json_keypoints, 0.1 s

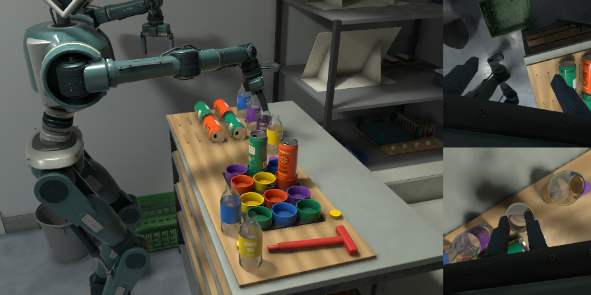R 671 -45 156, 32 -10 -94, -30 -95 0, 24. L 359 429 259, -1 0 -100, 87 -50 0, 110. Base. Camera 130 -1436 763, 23 86 -46, 96 -27 -2
{"right": {"points": [631.9, -33.5, 268.7, 677.4, -24.3, 155.8, 664.0, -66.6, 155.7]}, "left": {"points": [359.9, 429.0, 379.5, 415.5, 396.4, 259.2, 303.0, 461.5, 259.8]}, "base": [0.0, 0.0, 0.000]}

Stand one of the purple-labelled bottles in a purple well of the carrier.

{"right": {"points": [631.8, -33.7, 270.3, 676.7, -26.0, 157.3, 664.2, -65.6, 157.3]}, "left": {"points": [360.0, 429.0, 379.5, 415.6, 396.4, 259.2, 303.0, 461.5, 259.8]}}
